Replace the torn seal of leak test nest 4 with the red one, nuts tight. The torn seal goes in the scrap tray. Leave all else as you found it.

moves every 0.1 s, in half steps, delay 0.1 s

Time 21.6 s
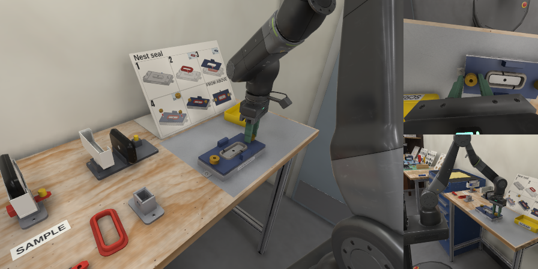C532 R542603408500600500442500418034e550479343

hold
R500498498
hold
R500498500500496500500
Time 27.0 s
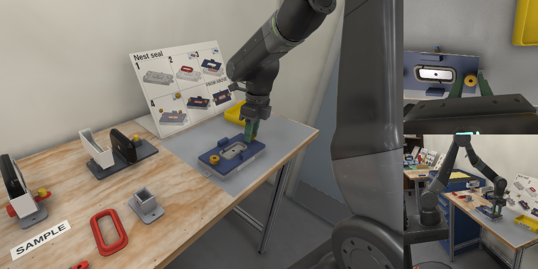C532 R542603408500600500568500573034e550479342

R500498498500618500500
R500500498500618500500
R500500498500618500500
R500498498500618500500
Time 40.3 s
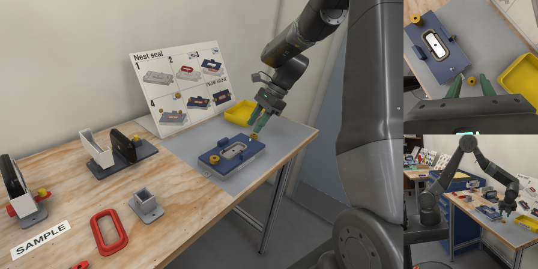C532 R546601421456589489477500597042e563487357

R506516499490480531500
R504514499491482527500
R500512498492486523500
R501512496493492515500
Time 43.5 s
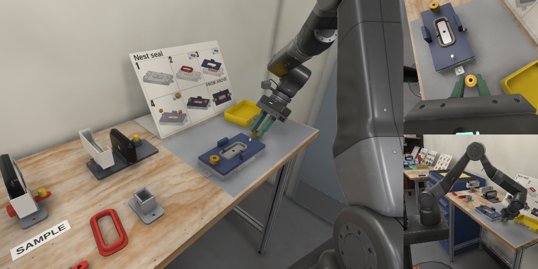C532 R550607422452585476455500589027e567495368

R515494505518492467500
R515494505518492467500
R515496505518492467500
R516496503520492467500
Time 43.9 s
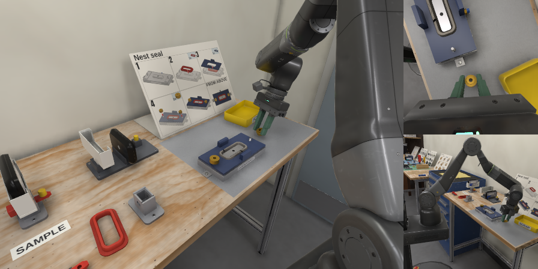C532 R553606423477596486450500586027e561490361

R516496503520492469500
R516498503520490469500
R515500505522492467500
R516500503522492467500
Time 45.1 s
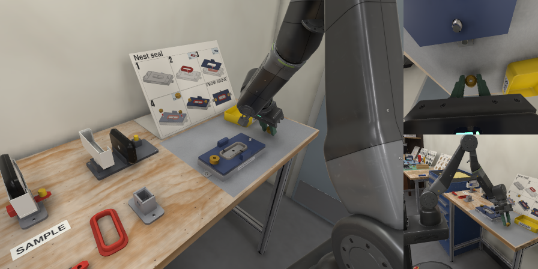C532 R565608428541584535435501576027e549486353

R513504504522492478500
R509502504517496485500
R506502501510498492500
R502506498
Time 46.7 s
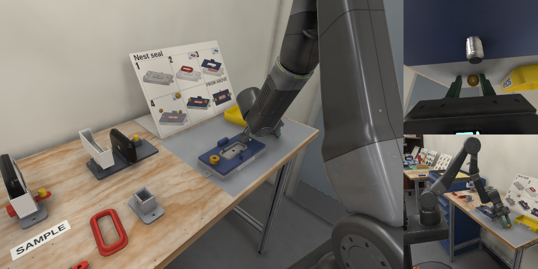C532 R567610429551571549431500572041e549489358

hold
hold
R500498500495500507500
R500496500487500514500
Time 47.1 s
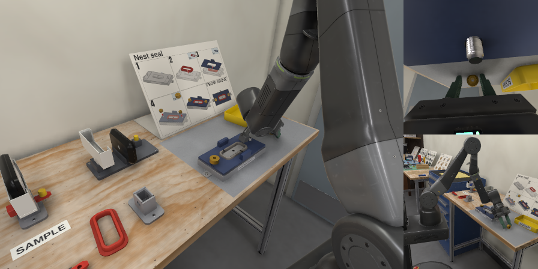C532 R567610429551571548431500572041e549489358

R500494500480500519500
R500494500475500524500
R500494500475500526500
R500494500475500526500
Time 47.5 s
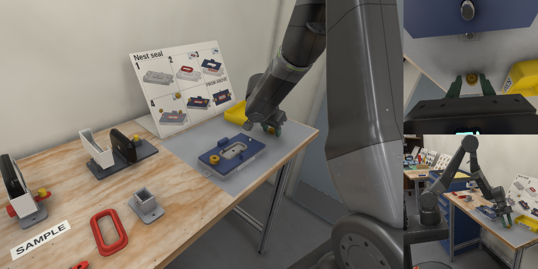C532 R567609429538585536431500572042e551487355

R498496500475500526500
R498496498473500528500
R498498498473500528500
R498498498475500528500
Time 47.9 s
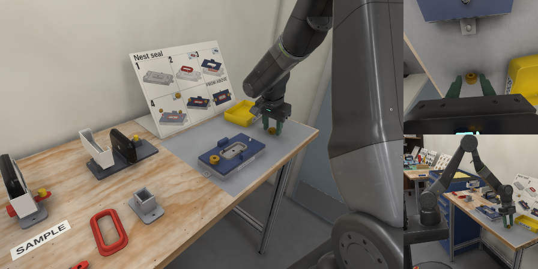C532 R567609430520596519431500572042e554486355

R499498496475500526500
R501498496473500526500
R500500498473500528500
R500500500475500528500
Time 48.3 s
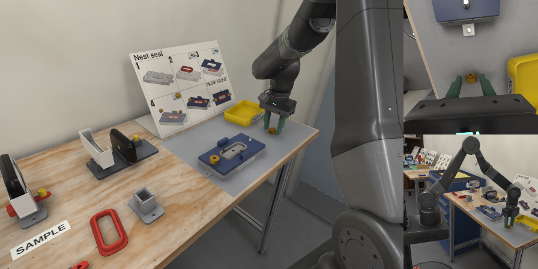C532 R567609430500600499431500572042e559488359

R500498498475500528500
R501498496475500528500
R500500498475500526500
R500502498473502526500
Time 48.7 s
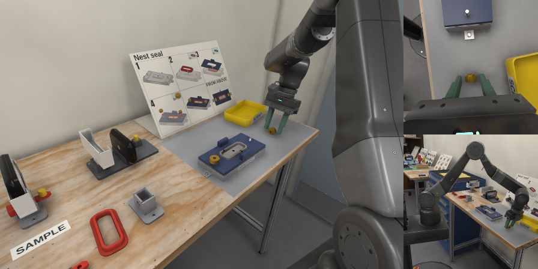C532 R567609430479596480431500572042e565495367

R500502498473502528500
R498500498475500528500
R498500498475500526500
R499500496475500526500
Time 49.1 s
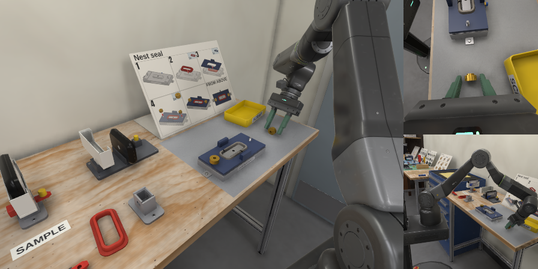C532 R567609430461584462431500572042e571504377

R501502496480500523500
R500500498485500516500
R498498498492500509500
R498500498497500504500
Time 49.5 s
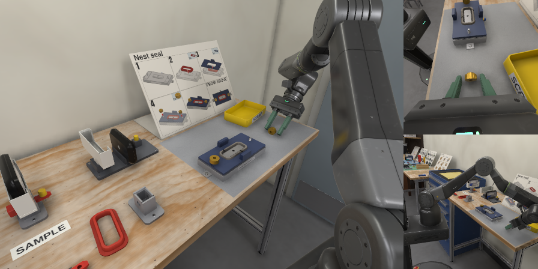C532 R567610430449571452431500572042e576514384

hold
hold
R498498498500500500460
R498498498500500500460
R500498498500500500460
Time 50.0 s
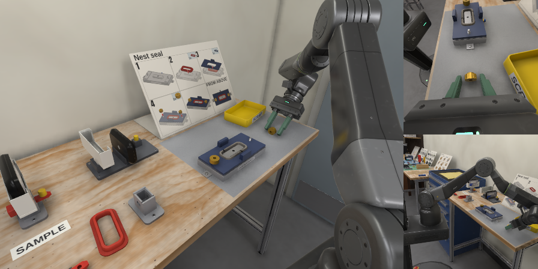C532 R567610430449571451431500572042e576515384

R501498496500500500471
R499496496
R498492498
R498488498502500498500
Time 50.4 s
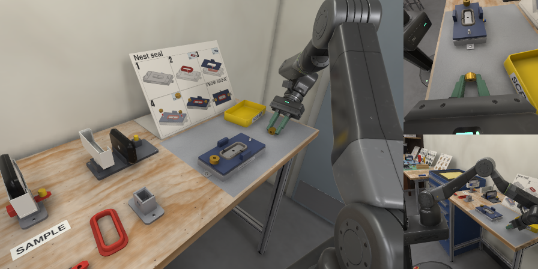C532 R567610430449570451431500572025e576515384

R500490498507500493500
R500494498513500486500
R500496498518500479500
R500496498523500476500
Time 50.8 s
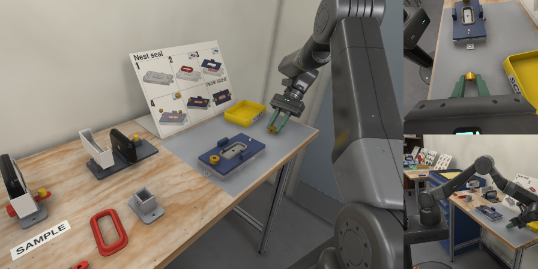C532 R567608430452575454431500572025e575511382

R500496498527500474500
R500496498527500472500
R500496498525500472500
R500496498525500472500
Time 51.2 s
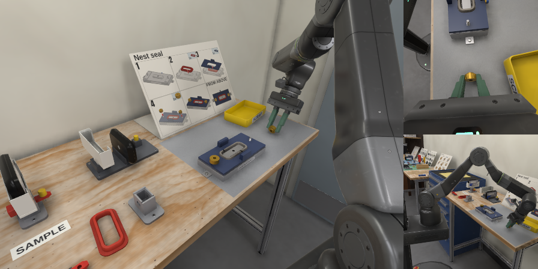C532 R567608430468590470431500573025e569500373

R500496500527500472500
R498496498527500472500
R498498498525500472500
R500498498525500474500
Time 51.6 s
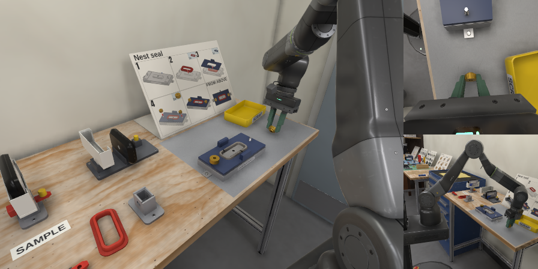C532 R567608430488599489431500573025e563492364

R500498498525500474500
R500498498525500472500
R500500498525500472500
R500500498527500472500
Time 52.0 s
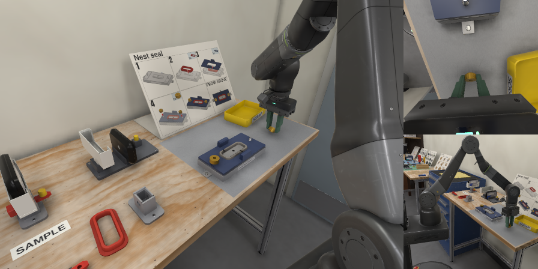C532 R568608430506600505431500573025e558487357

R500500498527500472500
R500498498525500472500
R500498498525500472500
R500500498527500474500
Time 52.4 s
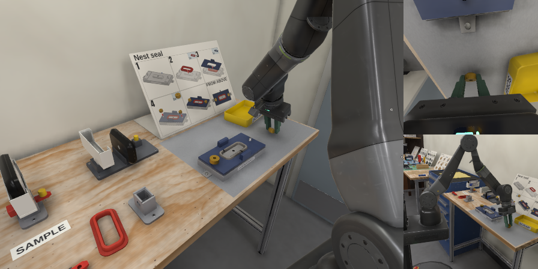C532 R568608430529592526431501573025e553486354

R498502498527498474500
R498502498525498474500
R498500500522500480500
R500500500517500485500
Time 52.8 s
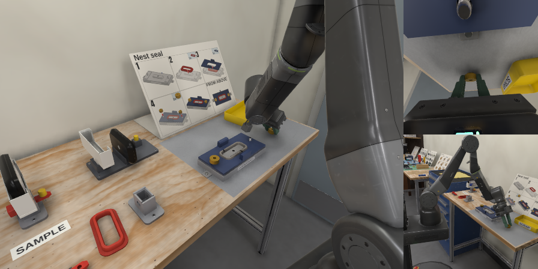C532 R568609430546578543431501572025e550487356

R500502498510500492500
R500504498
hold
R502500498
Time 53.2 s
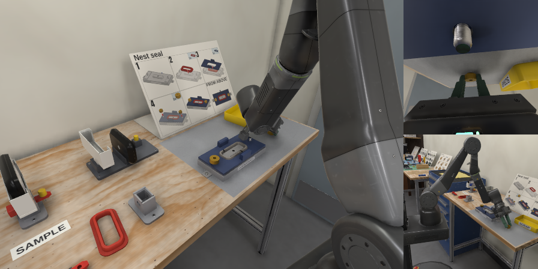C532 R567609430551571549431500573025e549489358

hold
R500500498
R500500498500500500515
hold
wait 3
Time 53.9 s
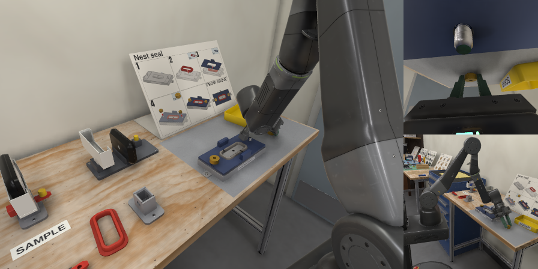C532 R567610430551571549431500573039e549489358

hold
R500494498
R500474498495500505500
R499454496491504515500
R492444488496528536500
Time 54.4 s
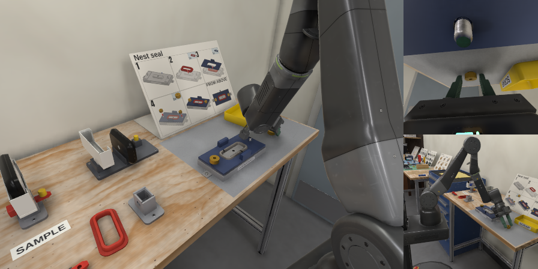C532 R568608430550572547431500573040e550488357

R483446483504554554500
R467462470507574560500
R457482458505584560500
R450494452500592557500
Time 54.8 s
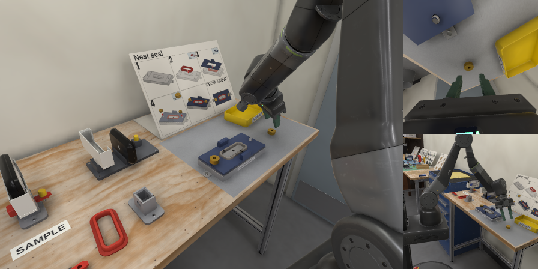C532 R564597427535587534464479591040e551480345

R450498450495598552500
R450500450491602547500
R450500450486608542500
R450498450486612534500
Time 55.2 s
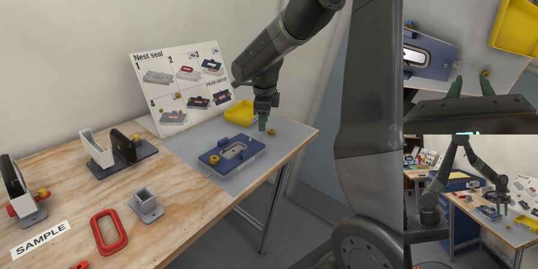C532 R553597416515598514542481589040e552478340

R452498453487612524500
R452500451494612513500
R450500450497614504500
R450500450498614500500
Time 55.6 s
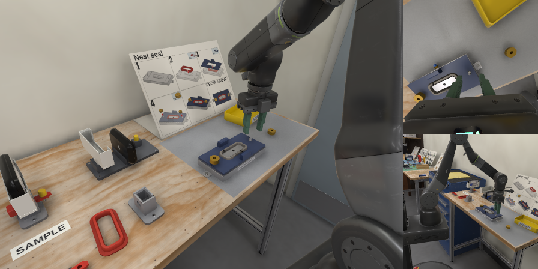C532 R542596406500600501596500527040e551477337

R452500451500612500500
R452498451500612502500
R452498451500610502500
R452500453500608500500
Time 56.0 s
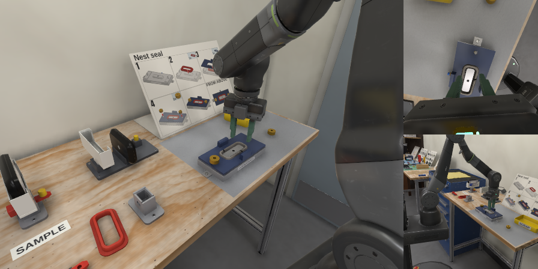C532 R531596396500600500584500445040e548475331

R452500453500606500500
R450500452500602500500
R452500453500598500500
R453510455502594502500
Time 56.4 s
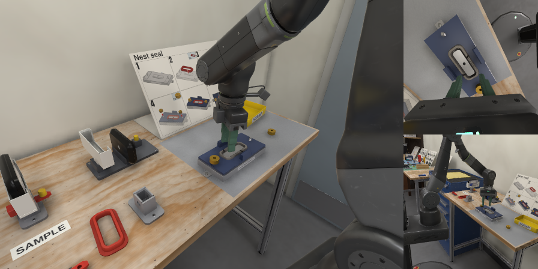C532 R520597386501600500519500402040e545473325

R460522460502586502500
R476530475500556500500
R492532490
R500522498
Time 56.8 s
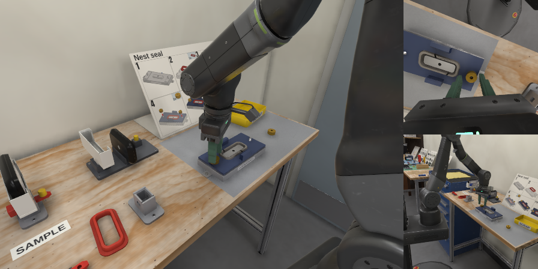C532 R511601378501600500461501408040e541474323

R502508500500500502500
hold
hold
R500498498500500500460
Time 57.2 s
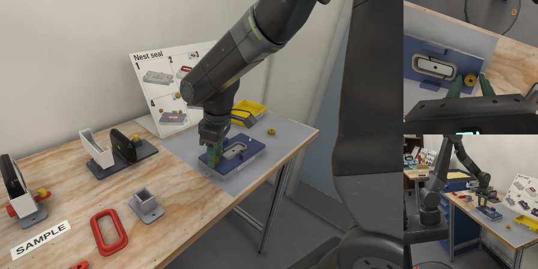C532 R511604378500600500460500409040e539475325

hold
hold
hold
hold
hold
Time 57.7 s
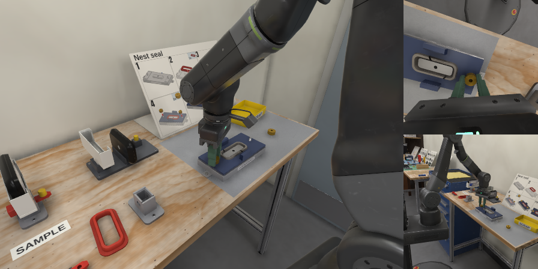C532 R511604378500600500460500409025e539475325

R500500498500496500500
R500498498500472500500
R502496498500442500500
R502492498500412500500
R502488498500394500500
